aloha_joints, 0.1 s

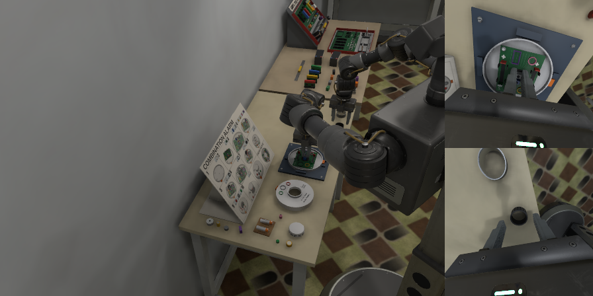R joints 88 29 -124 74 -56 7 23, 586 -321 51, 1 0 -100, -91 -42 -1, 58. L joints 81 -13 -117 56 -64 7 104, 536 -39 38, 0 0 -100, -85 -52 0, 11. Torso joints 803. Base. Camera -350 964 1227, 64 -41 -65, -60 -79 -9
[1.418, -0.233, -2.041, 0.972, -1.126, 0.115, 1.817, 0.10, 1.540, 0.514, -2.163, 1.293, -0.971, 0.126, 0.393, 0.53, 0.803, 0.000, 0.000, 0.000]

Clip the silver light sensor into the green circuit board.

[1.417, -0.232, -2.040, 0.976, -1.126, 0.112, 1.820, 0.24, 1.540, 0.514, -2.163, 1.294, -0.971, 0.126, 0.394, 0.53, 0.803, 0.000, 0.000, 0.000]
